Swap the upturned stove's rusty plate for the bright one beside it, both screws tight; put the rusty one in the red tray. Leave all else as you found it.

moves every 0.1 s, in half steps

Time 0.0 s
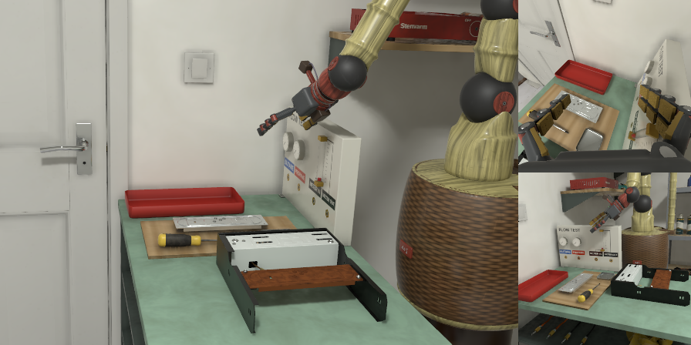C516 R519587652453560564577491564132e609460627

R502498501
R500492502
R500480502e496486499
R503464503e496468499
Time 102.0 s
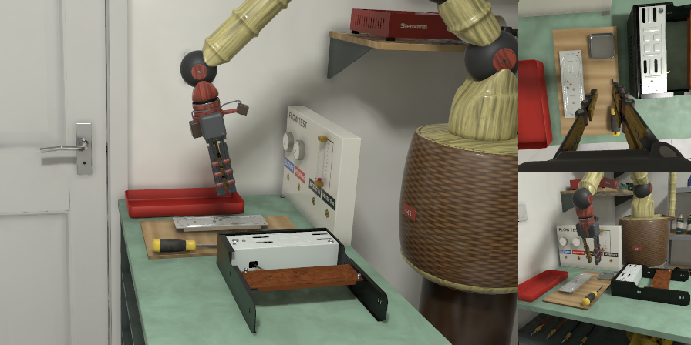C516 R484617620523597506525500403031e549481627

R439534484499500506500
R439542484497500507500
R443548485497500507500
R450554487498500509500
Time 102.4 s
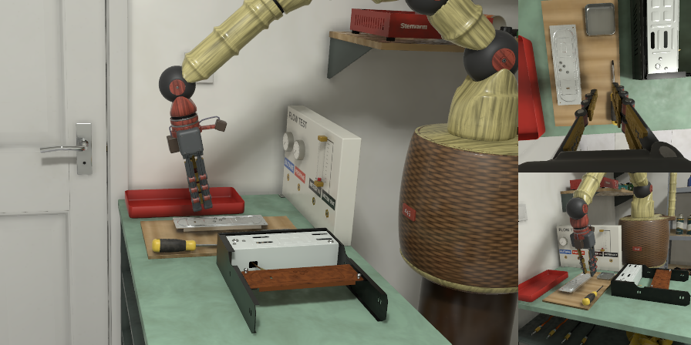C516 R472625617521598505525500403031e542493625

R456560488
R463566490498500509500
R470568493
R480558494497500507500
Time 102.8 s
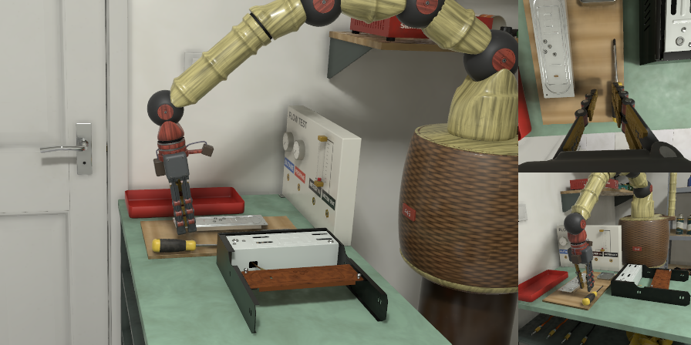C516 R464639615517598504525500403031e536508624

R487544497499500506500
R492534500499500506500
R496542499501500504512
R494544499
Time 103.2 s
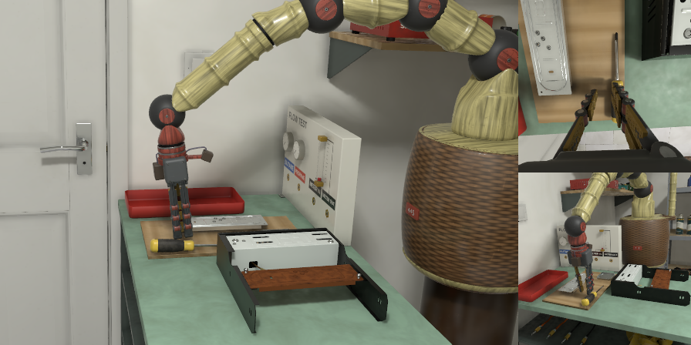C516 R462642614513599502526498403030e535513624

hold
hold
hold
hold
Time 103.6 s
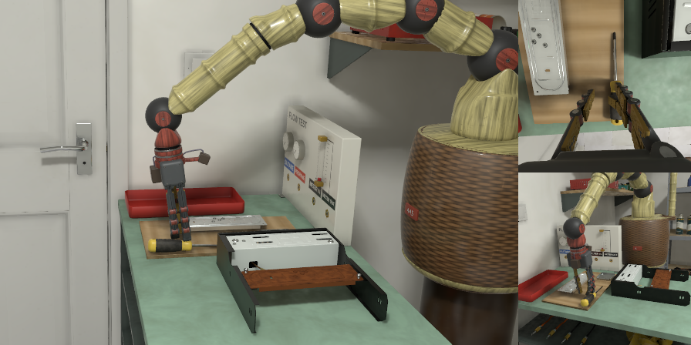C516 R461644613514599501526497404043e534515624

R504530507
hold
hold
hold
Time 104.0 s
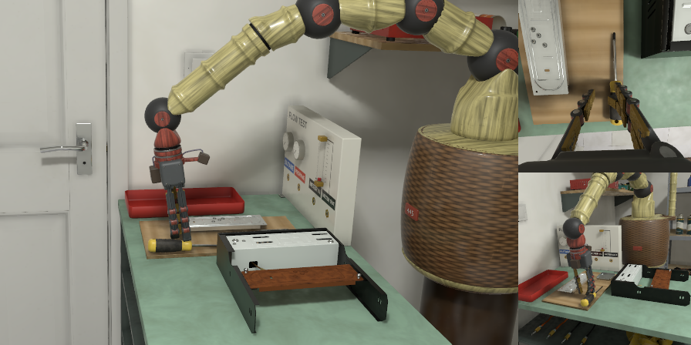C516 R461644613515599501527497404041e534515624

R504518507
R503504505
R501490506
R503474505
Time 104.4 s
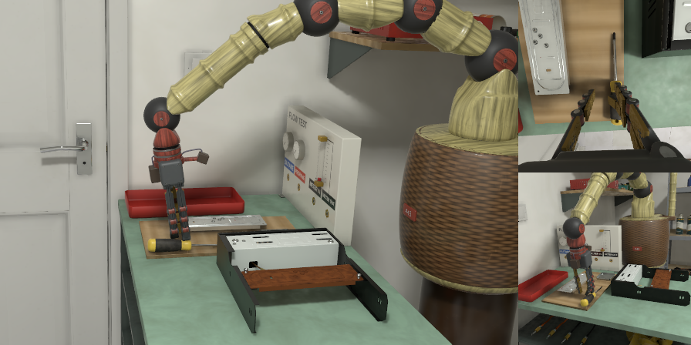C516 R460644614515599502526498403041e535514624

R506448501503504505500
R515426492502512508500
R527416473501534514500
R540422454501556520497
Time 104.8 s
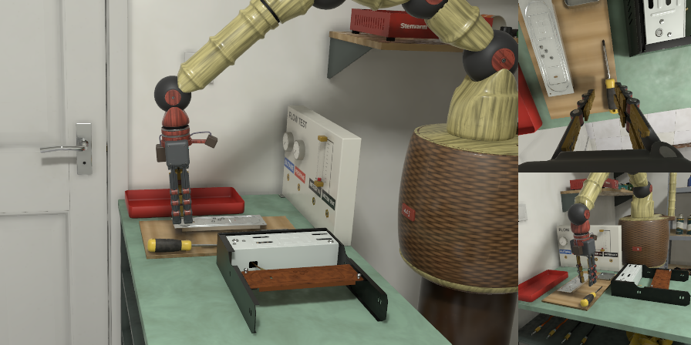C516 R463630610507600501509501400042e540498623

R550442435502576518500
R558468423500590510493
R562490415499598504500
R562498414498602500491
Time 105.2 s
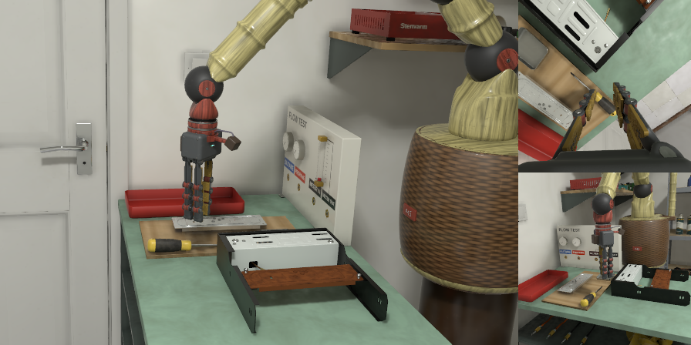C516 R474624596499600500454500411036e551484615

R564500415500602498500
R565500417500602498496
R566500415498602500500
R564498415498600500497
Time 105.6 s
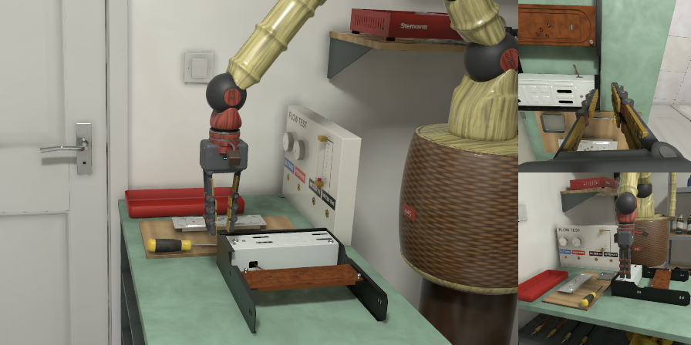C516 R489625575499600500403500474028e557480605

R563500419498596500500
R558498425498590500500
R551502437500578498500
R540504450500564498500
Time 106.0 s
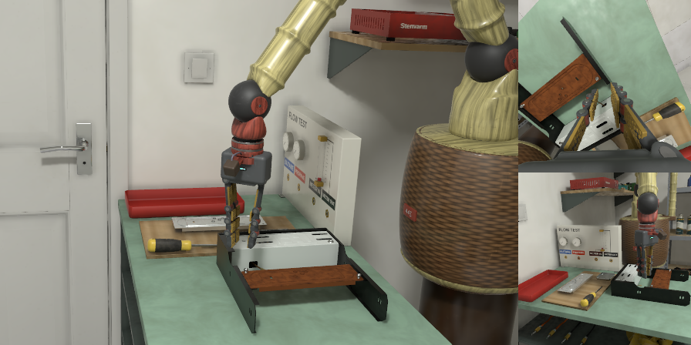C516 R500625560500600501406500535027e563479596

R525514467498542499500
R513524485498522500497
R507528496
R504526501
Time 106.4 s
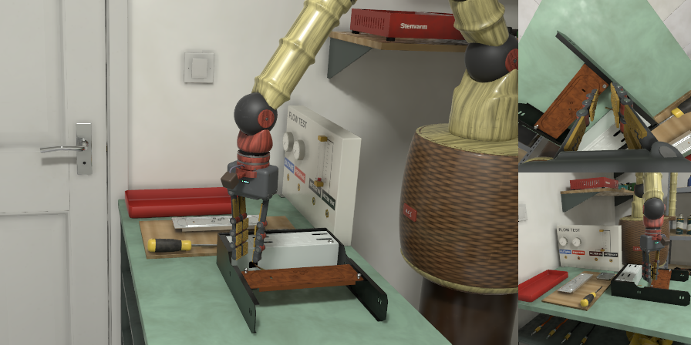C516 R503630556500600501412500548027e563482592

R500514502
R501504504
hold
hold
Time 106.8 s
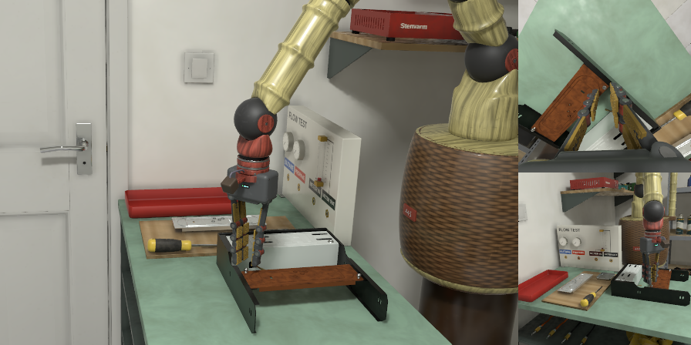C516 R503633556500600500412500548024e563483592

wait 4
R501496504
hold
hold
R500496502
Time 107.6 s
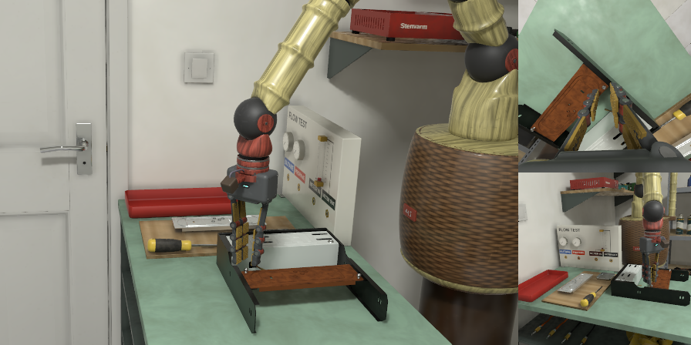C516 R503633556500600500412500548024e562483592

hold
hold
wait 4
R503506503500500500496
R505514503500500500492
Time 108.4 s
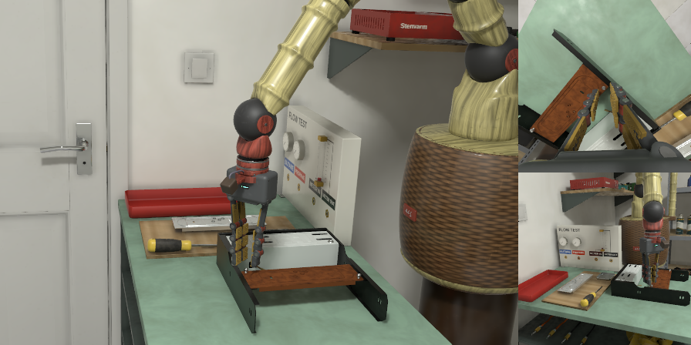C516 R503634556500600500412500548024e562484592

R505516503
R502512501
hold
hold
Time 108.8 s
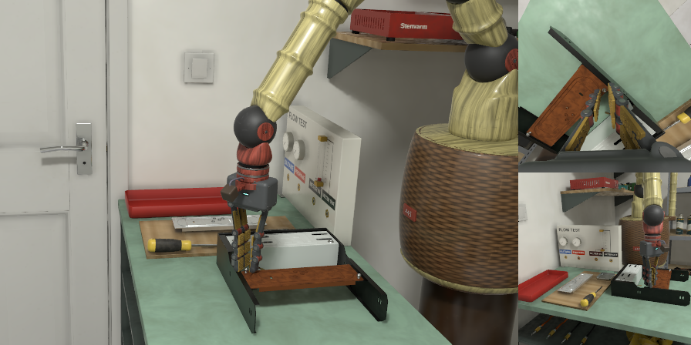C516 R503637556500600500412500548016e561486591

R502496501498500500492
hold
hold
hold
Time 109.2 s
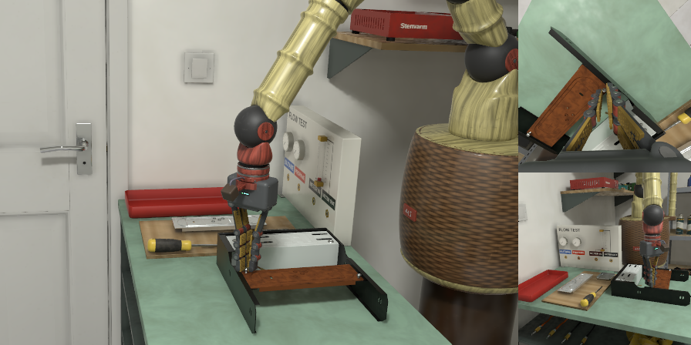C516 R503637556500600500412500548008e561486591

hold
R501496504500500500497
hold
R503492503
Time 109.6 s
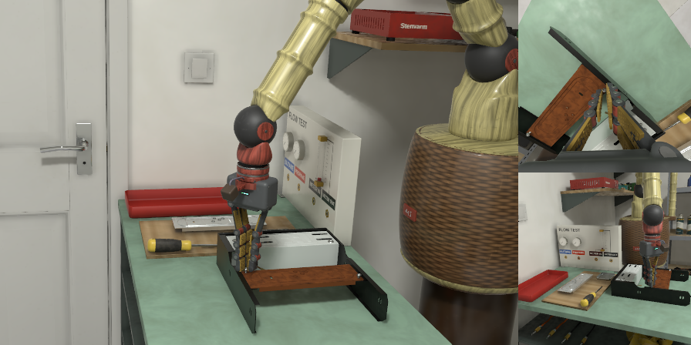C516 R503637556500600500412500548008e561486591

R502486501
R502480501
R500476502
R500474502
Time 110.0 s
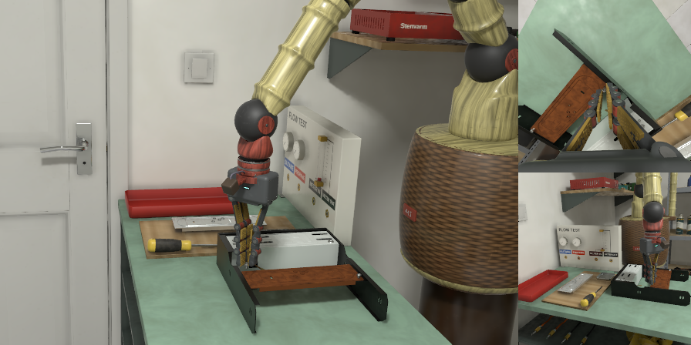C516 R503633556500600500412500548007e562484592

R501476504
R503484503
hold
R500496502
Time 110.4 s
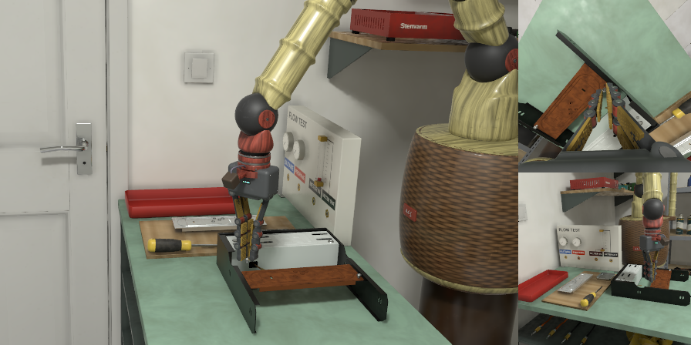C516 R503631556500600500412500548007e563482592

R500496502
hold
hold
R496486517
R489478533
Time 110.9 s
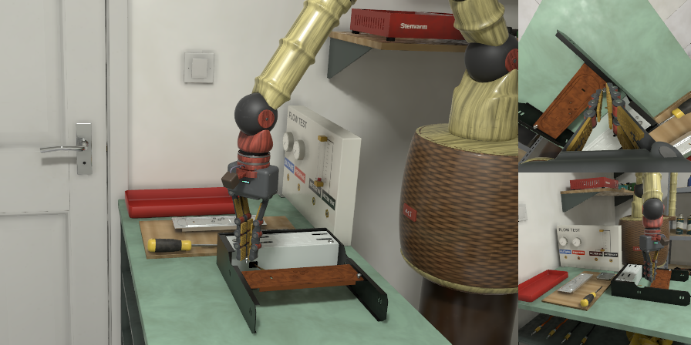C516 R503631556500600500412500548007e563481593

R482472554500502500500
R478474573500504500500
R470480589500508500500
R465490603500510500500
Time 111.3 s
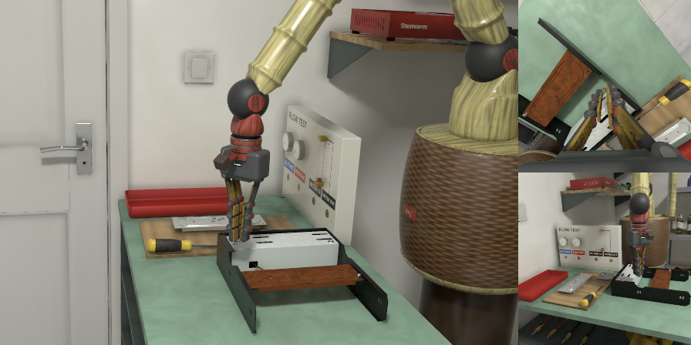C516 R497625571500600499414500551007e562477601

R462498610502512500500
R462498610502512500500
R462498610500512500500
R464498609500512500500
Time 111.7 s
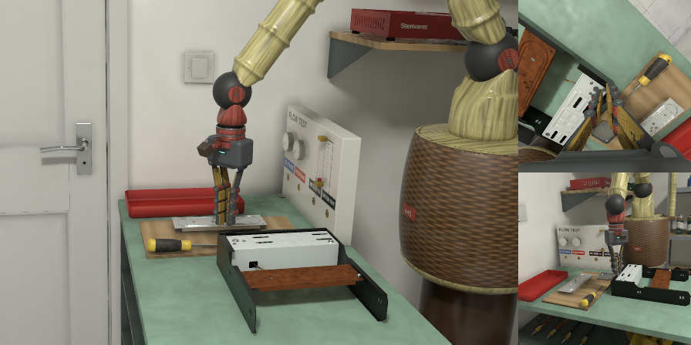C516 R489626594500600499419501558007e557478614

R462496610502512501500
R462496610502512501500
R462496610502512500500
R462498610500512500500
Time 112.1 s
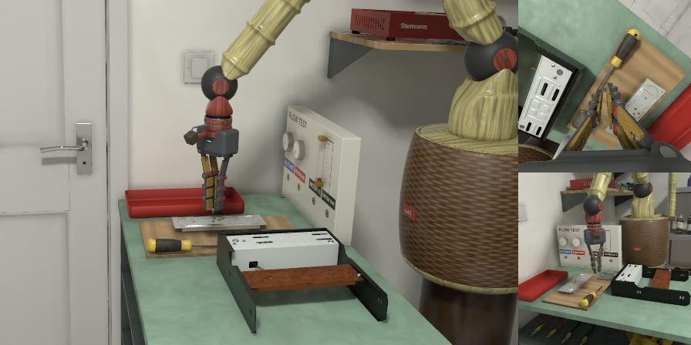C516 R480625616501600499424501565007e552480626

R462500610500510502500
R464502607502508501500
R467506596502506501500
R469512587502504500500
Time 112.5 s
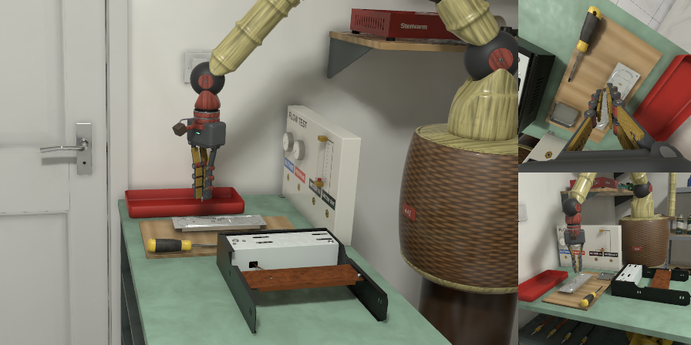C516 R472627639500600499428501570007e548484639

R472520581
R473524576
R478524565
R479520552
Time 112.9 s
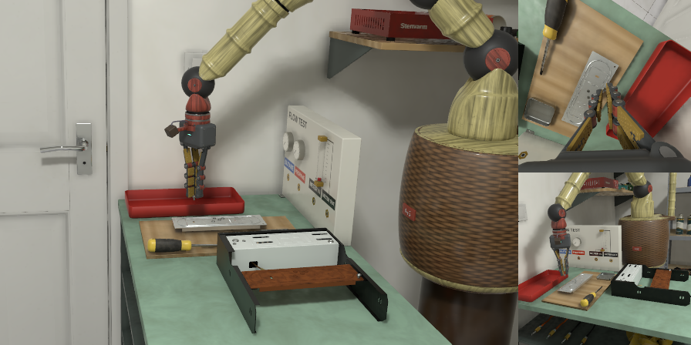C516 R466632655501600499429501570007e544492648

R484518528
R485516508
R486514491
R486514485
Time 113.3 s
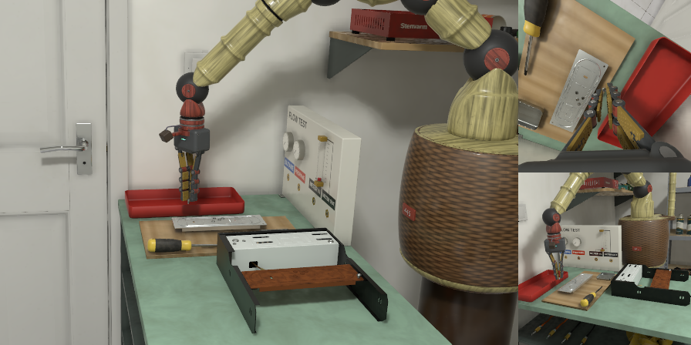C516 R462636658501600500429501570007e541498649

R488512484
R490510486
hold
R499498496
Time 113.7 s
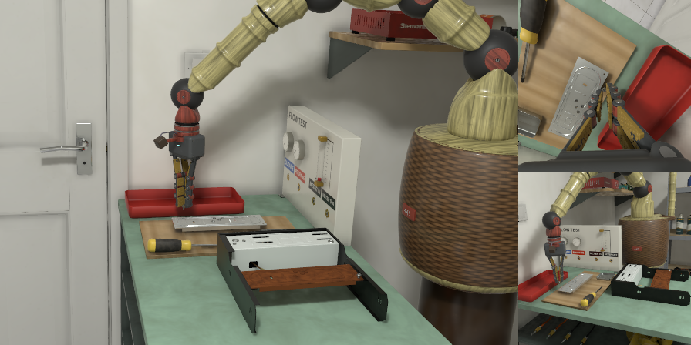C516 R459639656501600500429501570007e539502648

hold
hold
R504496499500502502500
hold
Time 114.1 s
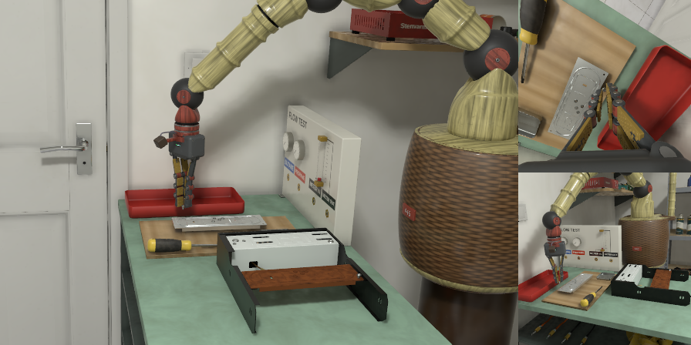C516 R459639656500600500429500571007e540501648

hold
hold
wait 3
R496502491
R488508482
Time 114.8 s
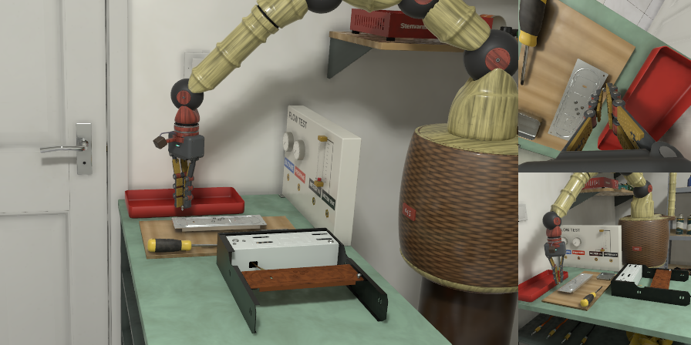C516 R458640655500600500429500571007e539502648

R485512479
R485512479
R489510486
R496510491
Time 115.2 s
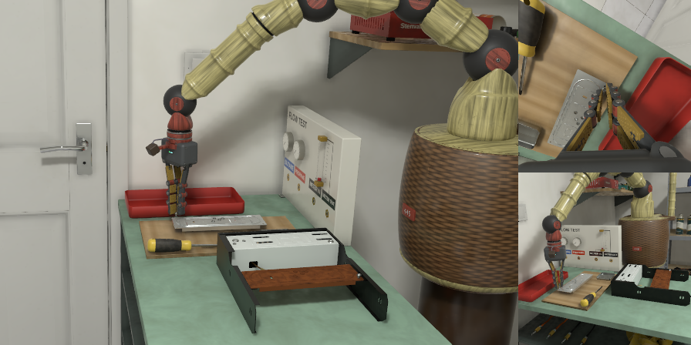C516 R455643652500600500429500571007e537507646

R499504496
R503502497
hold
R501496498
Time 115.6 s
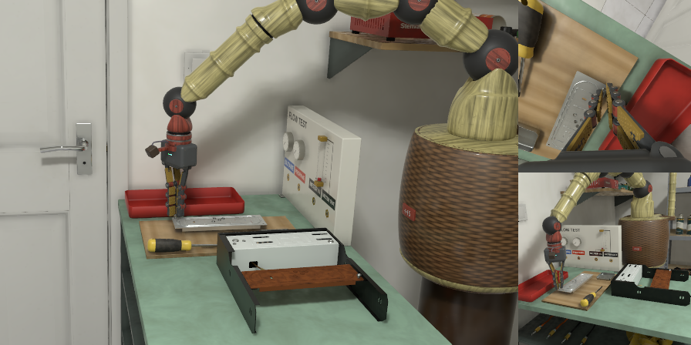C516 R455644651500600500429500571007e537508645

R500496498
R500496498
R500496498
hold
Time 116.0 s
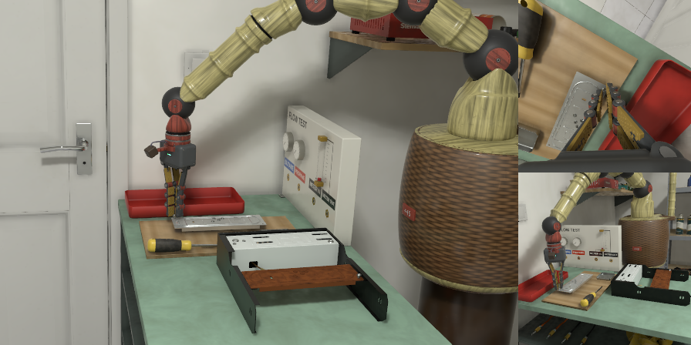C516 R454644651500600500429500571007e537508645

R501496498
R501500498
hold
R504500499
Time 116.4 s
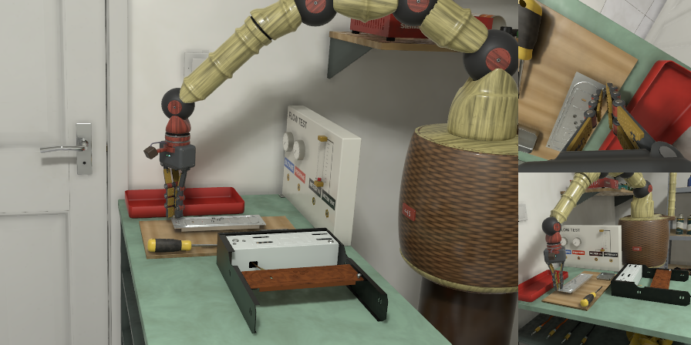C516 R454645651500600500429500571007e536509645

hold
hold
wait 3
R503496497
R505496495
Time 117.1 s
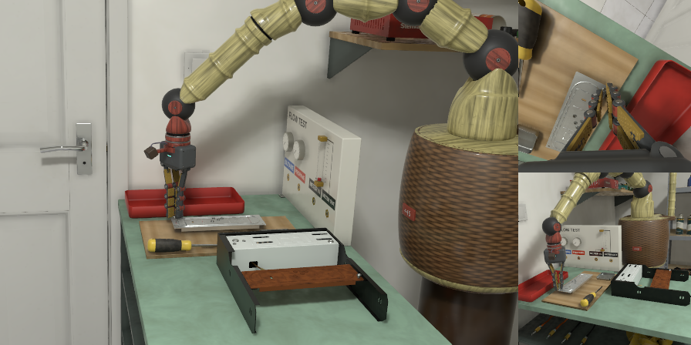C516 R454645651500600500429500571007e536509645

hold
hold
hold
R502496500500500500513
hold
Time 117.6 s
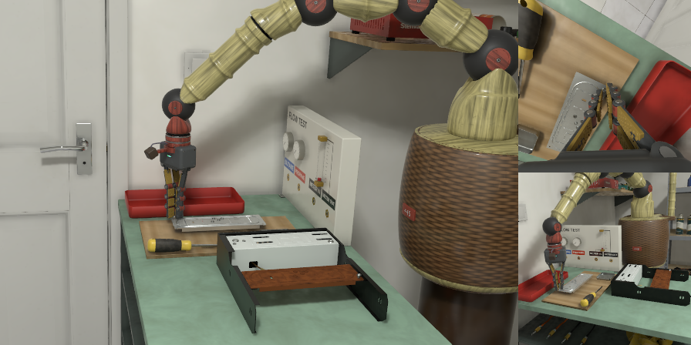C516 R454645650500600500429500571007e536509645

hold
hold
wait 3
R504496499
hold
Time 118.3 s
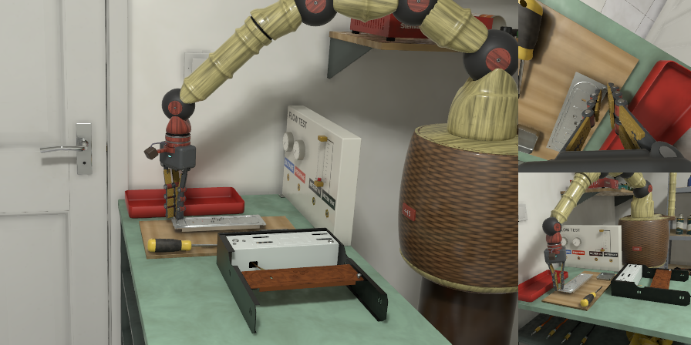C516 R454645651500600500429500571016e536509645

hold
hold
hold
R503476497
R507456494500496500500
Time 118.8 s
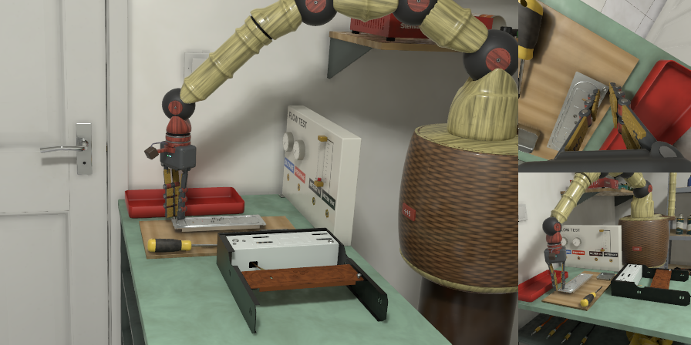C516 R454644650500600500429500571021e537508645

R522440480500484500500
R545438463500470500500
R562434442500454500500
R576438429500442500500
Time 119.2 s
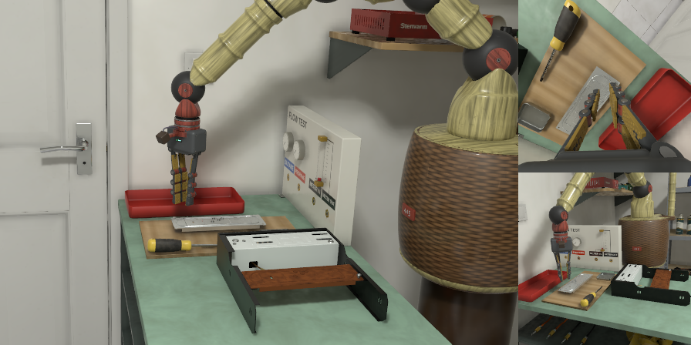C516 R462632644499600500416499555021e543493641

R586454422500436498500
R590470419500432498500
R591486417500428498500
R591494415500426498500
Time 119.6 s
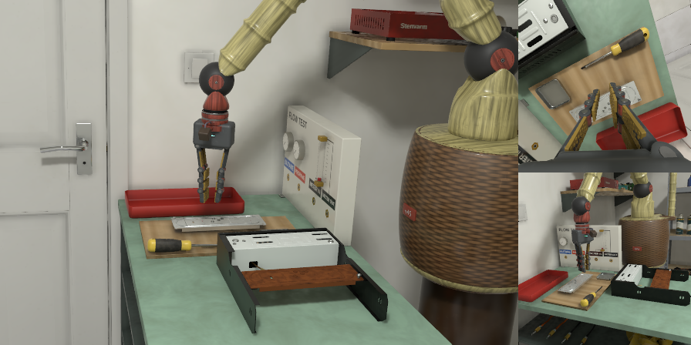C516 R480625627499600500400499509021e553479632

R591498417499426496500
R591496417499426496500
R593496416500424498500
R593496416500422498500
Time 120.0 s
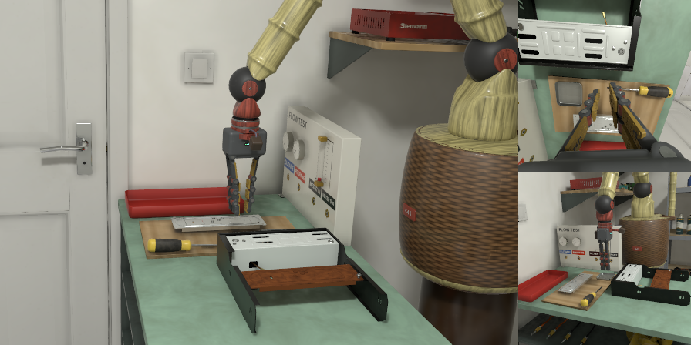C516 R499625609499600500410500456021e562471622

R593498416498422499500
R589498417498420499503
R590498419500418498503
R592498419500418498503
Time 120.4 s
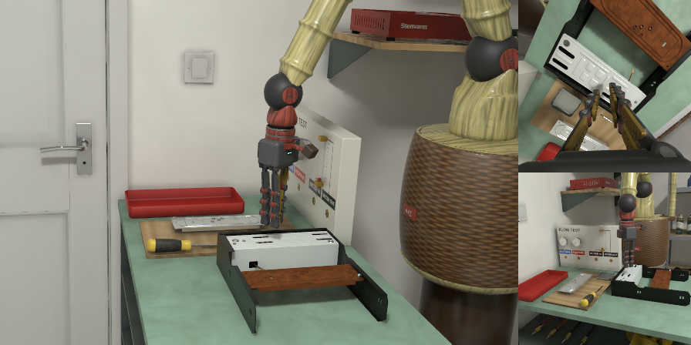C516 R518625591499600501449500414021e571466611

R591498417498418499503
R589498417498416499500
R592498419500416498500
R590498419500416498500
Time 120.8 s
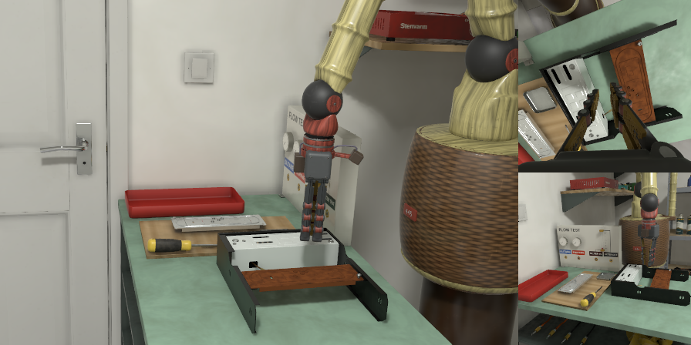C516 R535625576499600501500501400024e581464600

R586496420498416499500
R583498425498420499500
R572500438497432497500
R555504452497448497500
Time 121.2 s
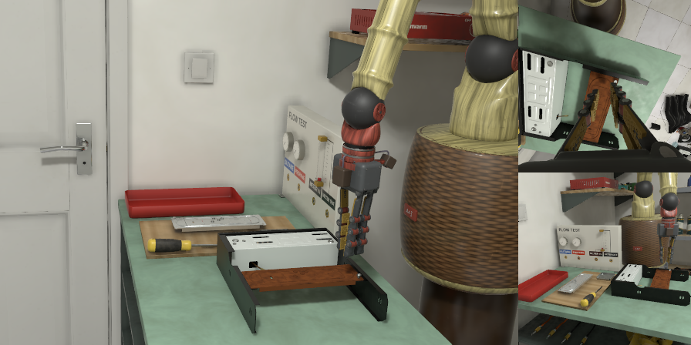C516 R555625558499600501560501420024e590462591

R532516470498468499500
R515528486500484498500
R505532497500494498500
R500526500
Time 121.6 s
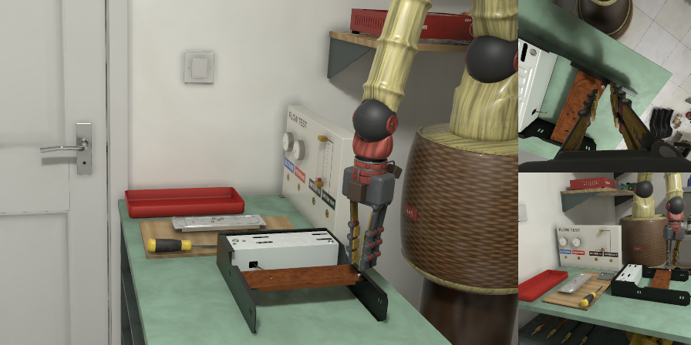C516 R559631554500600501572500431024e590466586

R503514503498500500500
hold
hold
hold
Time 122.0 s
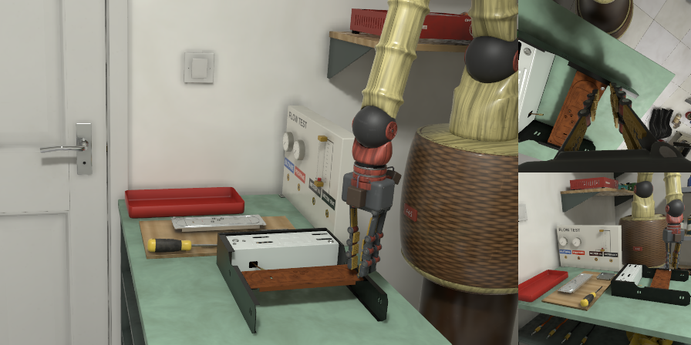C516 R559633554500600500572500431023e589468585

hold
hold
R499498504
hold
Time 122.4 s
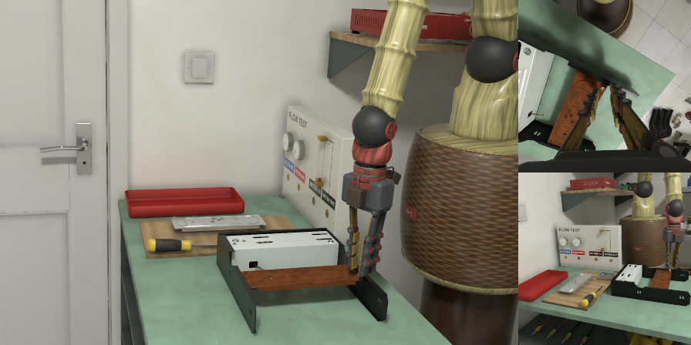C516 R559633554500600500572500431024e589468585

R499498504
R501496504
hold
hold
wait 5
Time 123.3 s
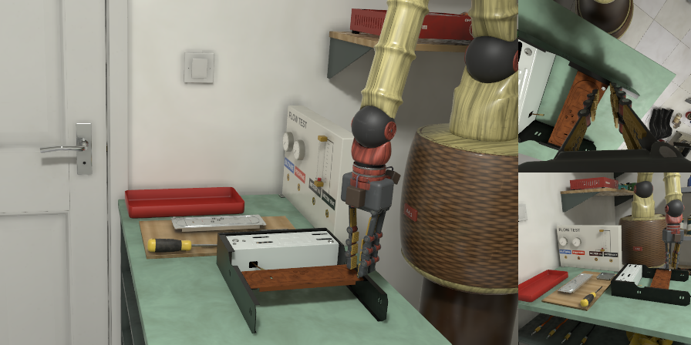C516 R559633554500600500572500431024e589468585

R499506502500500500496
R497514503500500500492
R497516503
R499512502
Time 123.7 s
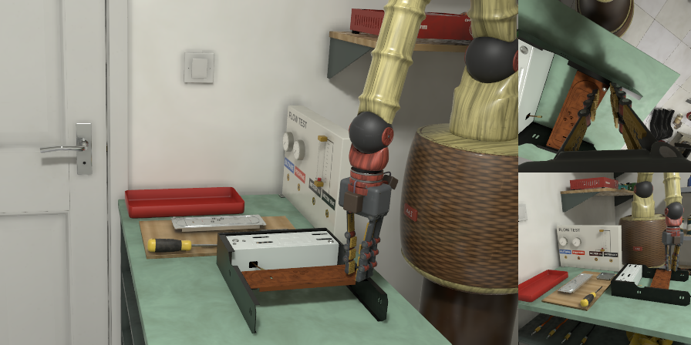C516 R558636554500600500572500431023e588470584

R503506503
R503500503
hold
R500498502500500500492
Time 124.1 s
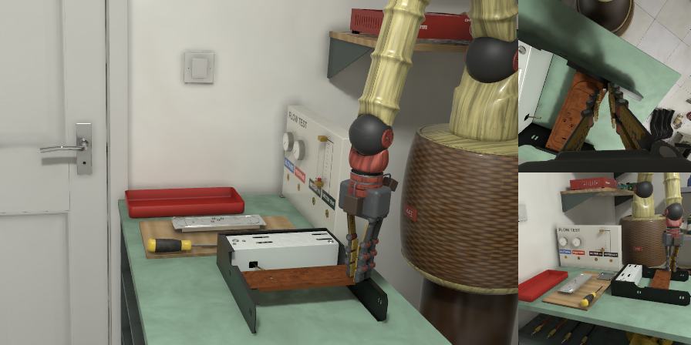C516 R558637554500600500572500431015e587471584

hold
hold
hold
hold
